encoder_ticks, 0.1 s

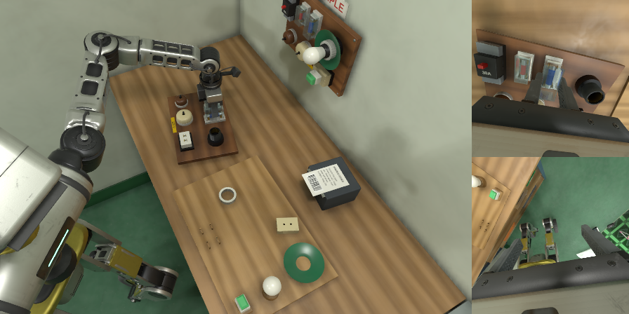R joints 149 45 -117 106 -48 97 -126, 352 -197 331, 0 0 -100, 0 -100 0, 110. L joints 63 109 -78 93 -82 76 9, 243 609 66, 0 0 -100, 43 -90 0, 29. Torso joints 349. Base. Camera 499 -152 933, -13 55 -82, 98 22 -1
3741,2555,721,3252,1507,3155,616,110,2767,3292,1157,3104,1117,2911,2149,29,349,0,0,2048

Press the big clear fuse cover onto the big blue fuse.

3741,2555,721,3252,1507,3155,616,110,2763,3289,1146,3103,1117,2896,2143,0,349,0,0,2048
